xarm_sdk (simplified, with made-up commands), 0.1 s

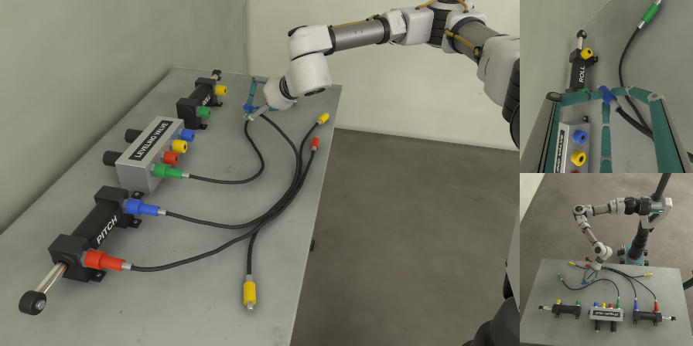R 600 -515 103, 60 -51 -62, -46 41 -79, 15, tips 0 -12 197, 15 6 198, -12 6 198. Base. Camera 340 445 644, 19 -77 -61, -97 -24 0
arm.set_servo_cartesian([600.3, -515.5, 103.4, -128.0, 0.5, -131.2])
arm.set_gripper_position(74)
arm.move_thumb(0.0, -12.0, 196.6)
arm.move_index(15.3, 6.5, 198.4)
arm.move_middle(-12.0, 6.0, 198.3)
base.move(0.0, 0.0, 0.0)

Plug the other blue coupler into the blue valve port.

arm.set_servo_cartesian([632.4, -456.3, 99.1, -127.4, 0.6, -115.2])
arm.set_gripper_position(212)
arm.move_thumb(0.0, 15.1, 185.6)
arm.move_index(-29.8, -16.6, 173.4)
arm.move_middle(31.9, -15.3, 173.2)
base.move(0.0, -0.1, 0.0)
